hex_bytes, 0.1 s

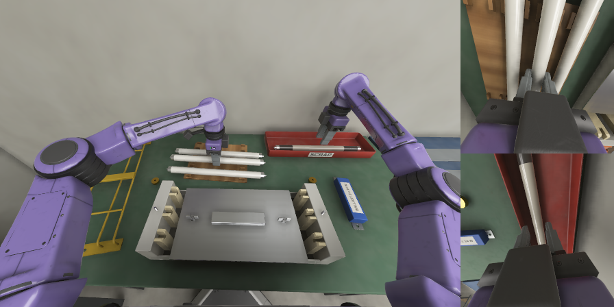R 382 419 494, 0 100 0, 2 0 100, 35. L -52 454 408, 0 100 0, -8 0 -100, 25. Base. Head 0 46. Camera 489, 0 72 70, 100 0 0

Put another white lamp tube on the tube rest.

800800800800800800A198047FE81E800800800FFF800800800800800
